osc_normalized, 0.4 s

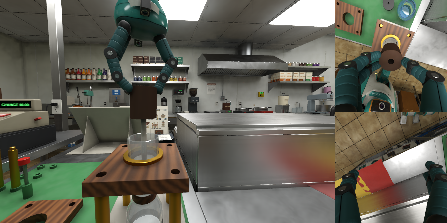R 377 -321 360, 0 0 -100, 0 100 0, 126, tips 0 -75 146, 12 74 147, -12 74 147. L 376 139 316, 0 0 -100, 61 -79 0, 37, tips 0 27 145, 12 -27 146, -12 -27 146. Base. Head 19 4. Camera 195 30 282, 94 33 -7, 33 -95 0

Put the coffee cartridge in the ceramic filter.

[0.000, 0.000, 0.000, 0.000, 0.000, 0.000, -1.00, 0.000, 0.000, 0.000, 0.000, 0.000, 0.000, 0.000, 0.000, 0.000, -0.002, -0.002, -0.062, 0.000, 0.000, 0.000, 0.64, 0.000, 0.000, 0.000, 0.000, 0.000, 0.000, 0.000, 0.000, 0.000, 0.000, 0.000, 0.000, 0.000, 0.000]
